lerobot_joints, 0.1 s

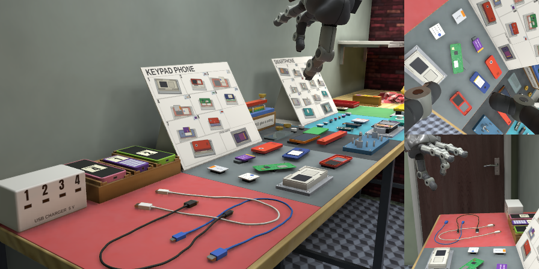R joints 39 5 7 141 63 4 -57, 471 -235 1126, 49 -23 -84, 64 -57 52, 59, tips 0 -52 176, 30 125 157, 0 31 161, -30 125 157. Torso joints 895. Camera 52 652 1161, 61 -76 -22, -78 -63 1
{"j1.pos": 38.5, "j2.pos": 4.9, "j3.pos": 6.7, "j4.pos": 141.1, "j5.pos": 63.3, "j6.pos": 4.1, "j7.pos": -57.3, "grip.pos": 39, "thumb_x.pos": 0.0, "thumb_y.pos": -51.8, "thumb_z.pos": 175.7, "index_x.pos": 30.3, "index_y.pos": 124.6, "index_z.pos": 156.8, "middle_x.pos": 0.0, "middle_y.pos": 30.6, "middle_z.pos": 160.6, "ring_x.pos": -30.3, "ring_y.pos": 124.6, "ring_z.pos": 156.8, "t1.pos": 895.1}

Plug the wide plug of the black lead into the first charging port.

{"j1.pos": 21.2, "j2.pos": 5.4, "j3.pos": -9.3, "j4.pos": 140.7, "j5.pos": 47.0, "j6.pos": 3.8, "j7.pos": -41.0, "grip.pos": 28, "thumb_x.pos": 0.0, "thumb_y.pos": -39.5, "thumb_z.pos": 162.3, "index_x.pos": 30.3, "index_y.pos": 124.4, "index_z.pos": 157.2, "middle_x.pos": 0.0, "middle_y.pos": 25.6, "middle_z.pos": 159.9, "ring_x.pos": -30.3, "ring_y.pos": 124.4, "ring_z.pos": 157.2, "t1.pos": 895.1}
